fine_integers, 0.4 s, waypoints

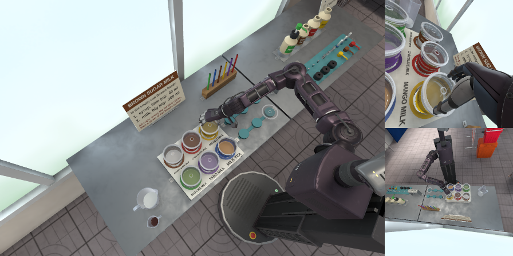R 523 -67 172, 0 0 -100, 82 57 1, 71, tips 13 -3 105, 18 79 106, 3 82 105, -11 82 102, -24 82 89. Base. Camera 362 353 1186, 20 -32 -93, -82 -57 2
52304,-6739,17226,14550,27806,67,7107,1257,-319,10499,1791,7894,10596,324,8203,10495,-1054,8223,10207,-2363,8219,8874,0,0,0

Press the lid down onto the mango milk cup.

52166,-6732,15792,14559,27882,55,7165,1255,-317,10406,1790,8134,10505,323,8113,10492,-1008,8254,10176,-2359,8202,8882,-8,15,10
